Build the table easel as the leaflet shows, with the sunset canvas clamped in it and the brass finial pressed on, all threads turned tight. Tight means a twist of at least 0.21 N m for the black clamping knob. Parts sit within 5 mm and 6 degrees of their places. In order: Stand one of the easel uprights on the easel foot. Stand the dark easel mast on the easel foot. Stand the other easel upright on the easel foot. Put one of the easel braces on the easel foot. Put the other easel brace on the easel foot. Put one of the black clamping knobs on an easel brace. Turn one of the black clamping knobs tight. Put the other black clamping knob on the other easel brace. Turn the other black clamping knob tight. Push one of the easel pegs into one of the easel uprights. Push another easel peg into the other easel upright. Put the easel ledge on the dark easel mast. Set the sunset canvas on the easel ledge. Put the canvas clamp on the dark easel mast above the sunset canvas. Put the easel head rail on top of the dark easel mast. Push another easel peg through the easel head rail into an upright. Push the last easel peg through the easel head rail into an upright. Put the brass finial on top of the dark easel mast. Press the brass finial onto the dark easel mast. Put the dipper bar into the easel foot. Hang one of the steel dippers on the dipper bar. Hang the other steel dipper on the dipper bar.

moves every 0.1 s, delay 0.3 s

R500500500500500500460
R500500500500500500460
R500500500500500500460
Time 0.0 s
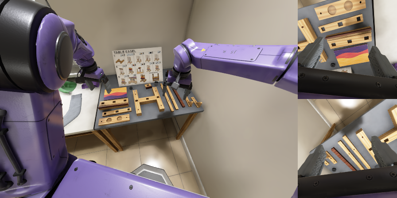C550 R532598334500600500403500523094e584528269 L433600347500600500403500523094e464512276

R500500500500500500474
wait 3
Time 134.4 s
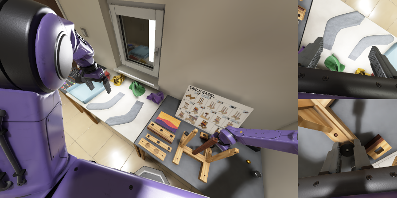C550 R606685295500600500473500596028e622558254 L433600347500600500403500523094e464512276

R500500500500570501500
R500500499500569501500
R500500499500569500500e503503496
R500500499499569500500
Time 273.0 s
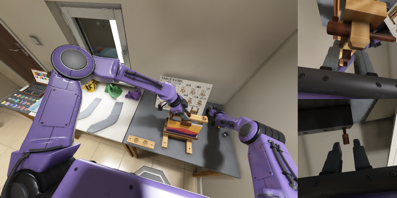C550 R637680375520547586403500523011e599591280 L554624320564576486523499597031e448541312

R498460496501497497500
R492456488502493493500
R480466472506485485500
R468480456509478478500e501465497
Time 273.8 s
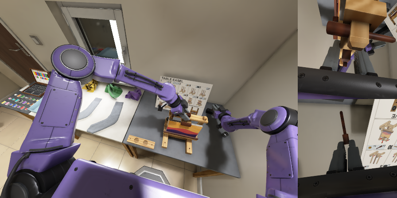C550 R627661361508535593403525499010e601567280 L554624320564576486523499597031e448541313

R452474447508469477500
R454475444508470479500e505473487
R458477440508472481500
R460480438509474483500
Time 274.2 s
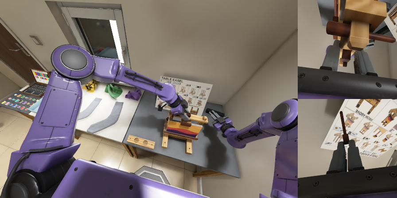C550 R608652341481527594424557469010e599556279 L554624320564576486523499597031e448541312

R463483436509475485500
R464484435510476486500
R465483435513477487500
R464479438516478487500
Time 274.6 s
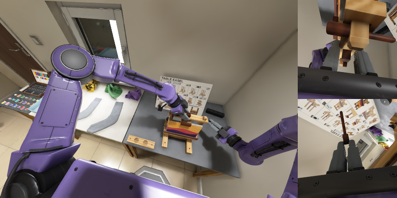C550 R593643317457525587452576455010e604547272 L554624320564576486523499597031e448541313

R463470449523478487500
R463463464529478486500
R468463482531481487500
R476468496528485489500 L500512500499500503500
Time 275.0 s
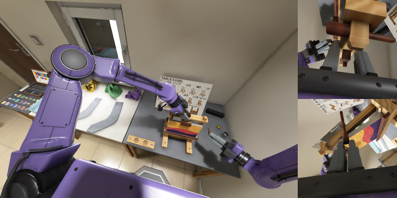C550 R580635294439518577479590462010e612542260 L554624320564576486523499597031e448541313

R486477507521490492500
R493486513514494495500
R498494511
R500499506502499499500
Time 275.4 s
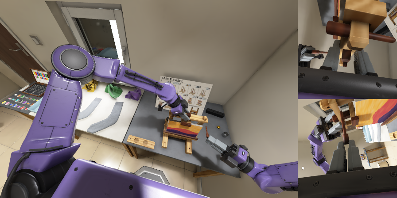C550 R570623290426503567498600494010e616538250 L554624320564576486522499597031e448541313

hold
hold
hold
hold
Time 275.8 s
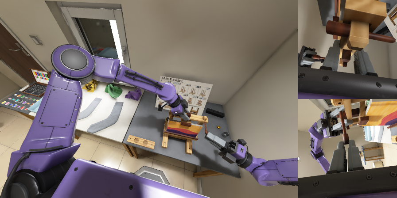C550 R569621292424500565500600500010e616538249 L554624320564576486522499597031e448541312

R502501503
hold
R502501503
hold
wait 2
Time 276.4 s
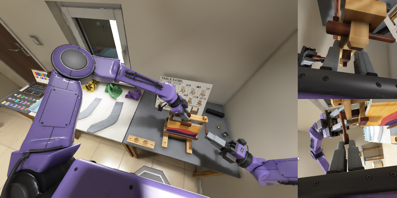C550 R570621293424500565501600500010e616538249 L554624320564576486522499597031e448541312

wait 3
R501501503
R502501506499500501500
R502501508499501501500
R502500509499501501500
R502500509
R502501508
R502501508e497501506
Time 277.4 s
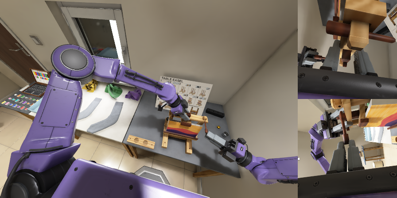C550 R570621294425500566500600499010e616538250 L554624320563576486522499597031e448541312

R503501508
R503501509
R503501509 L500512499500501502500
R503501509
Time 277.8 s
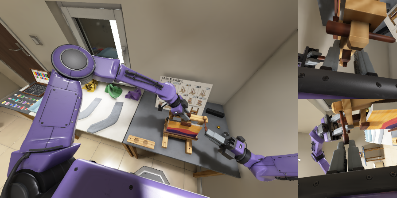C550 R570621296425500566499600499010e615538252 L554624320563576486522499597031e448541312

R503501510
R503501511
R503501512
R503501512
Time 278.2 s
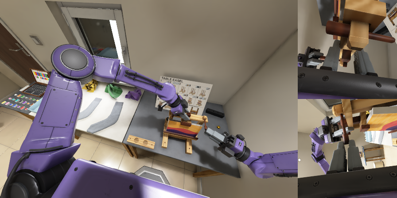C550 R571621298424500565499600499010e614538253 L554624320564576487521499598031e449541313

R503501512
R503501512
R503501512
R503501512
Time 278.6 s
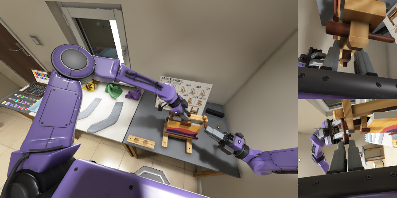C550 R571621301424500565499600499010e614538254 L554624320564576487521499598031e449541313

R503501512
R503501512
R503501512
R503501512
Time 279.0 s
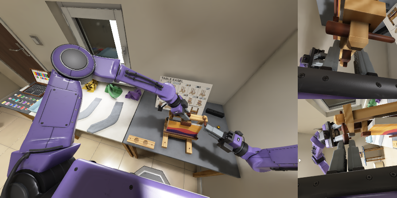C550 R572621303424500565499600499010e614538255 L554624320564576487521499598031e449541313

R503501511
R503501510
R503501510
R503501510
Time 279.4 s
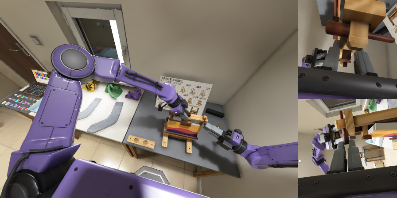C550 R572621305424500565499600499010e613539255 L554624320564576487521499598031e449541313

R503501510
R503501509
R503501509
R503501509
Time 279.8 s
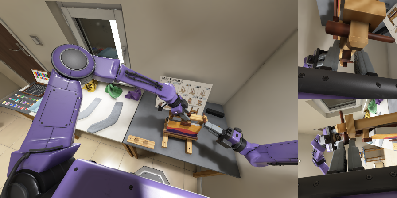C550 R573621307424500565499600499010e613539256 L554624320564576487521499598031e449541313

R503501510
R503502511
R501502504500500500500 L501502504500500500500
R500502503500501500500
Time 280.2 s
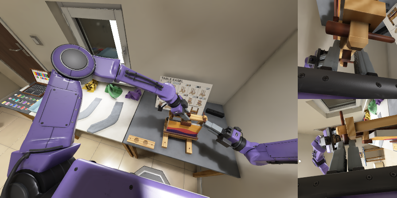C550 R573621308424500565499600499010e613539257 L554624321564576487521498598031e449541313

hold
R500502502499501500500 L501502502
R500502502
hold
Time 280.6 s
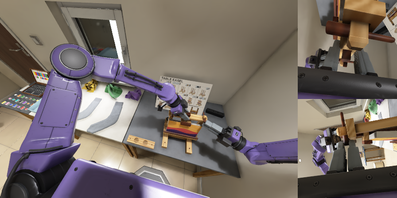C550 R573621308424499565499600500010e613539255 L554624320564576487522499598031e448541312

hold
R501501503
R501500502
R501499502500501500500
R501499502500501500500
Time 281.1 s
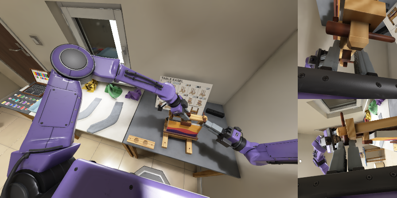C550 R573621308424500565499600499010e613539256 L554624320564576487522499598031e448541312

hold
hold
R500500501500500500500 L500500501500500500500
hold
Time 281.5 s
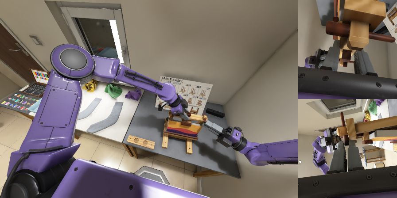C550 R573621308425500566499600498010e612538255 L554624320564576487522499598031e448541312

hold
hold
hold
hold
hold
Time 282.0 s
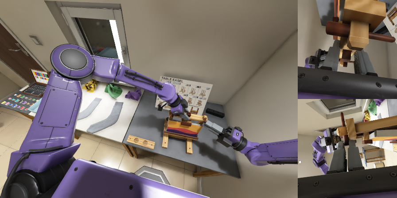C550 R573621308425501566499600498010e612538255 L554624320564576487522499598031e448541312

hold
hold
R500500500500500500516 L500500500500500500515
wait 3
R504500496 L496496501
R515501488501501499500 L487487503500499500500
R527510486501501493500 L474478506
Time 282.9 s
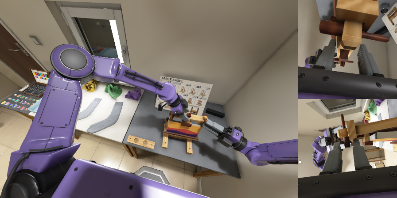C550 R573621308425501566499600498026e612538255 L554624320564576487522499598046e448540311

R536530498501503479500 L457474511
R540550514501504466500 L443477516
R543560526500505459500 L433484521
R546562531498504457500 L429492524
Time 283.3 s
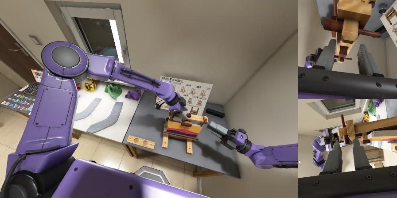C550 R580623304425504567505600499026e614539253 L548619321564576488521499598046e438537310

R552560530496504457500e479513535 L429498524
R557557527494504457500 L430504523
R562553524492505458500 L431512522
R565549522490505458500 L431520522
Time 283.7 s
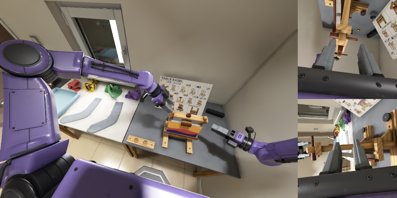C550 R597644313440539570552585498026e609543263 L524613329564576488521498598046e415538305

R569546518487505458500 L432527521
R568542514484505460500 L436530521
R562537510483505465500 L441531519
R550532508485505472500 L448529516
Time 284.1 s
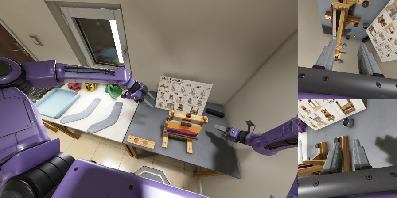C550 R623666323477573565591540486026e600551275 L495619338564576488521498598046e397547299

R531528509490504483500 L457525513
R515523509 L469518509
R504514506 L484510505
hold
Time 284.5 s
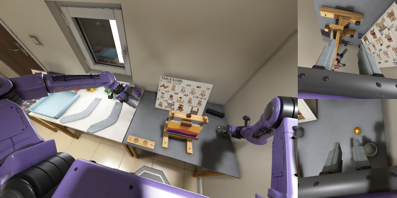C550 R641677326508585551598504478026e593562283 L478628344564576487521499598046e388556294

L499501500
hold
hold
hold
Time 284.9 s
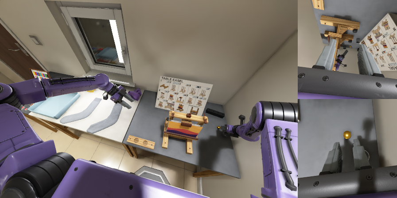C550 R643682328511586549597501477026e592565284 L472632346564576487521499598046e387558293

hold
R500499499
R499499498
hold
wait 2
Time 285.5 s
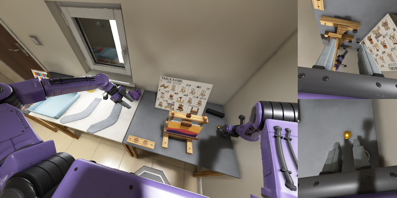C550 R643682328511586549597500477026e592565284 L471632346564576487521499598046e387558293

R501509506500500500518
R503520511
R504529516
R504531517
